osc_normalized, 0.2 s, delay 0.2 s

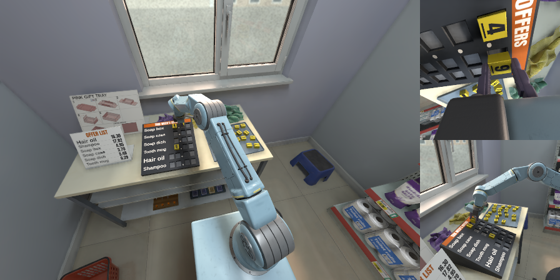R 751 204 127, 26 0 -96, 96 0 26, 32. Camera 18 168 732, 67 -14 -73, -21 -98 0

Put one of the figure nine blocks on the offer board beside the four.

[0.006, -0.002, -0.040, 0.000, 0.000, 0.000, -0.18]
